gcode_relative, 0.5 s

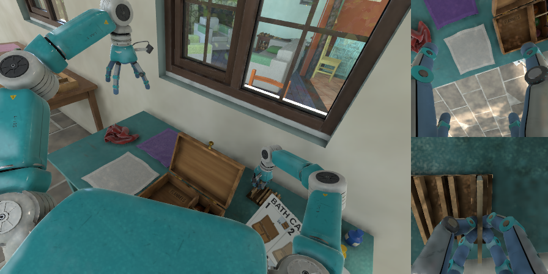R 578 -289 52, 0 1 -100, 97 23 1, 6, tips 0 -9 123, 10 0 123, 0 10 123, -9 0 122. L 500 282 506, 0 0 -100, 0 -100 0, 126, tips 0 73 123, 73 0 123, 0 -73 123, -73 0 123. Base. Camera -104 -91 811, 78 10 -61, 20 -97 10

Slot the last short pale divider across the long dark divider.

T1 G91 G1 X-0.3 Y0.3 Z19.3 A0.0 B0.0 C0.0 S0.0
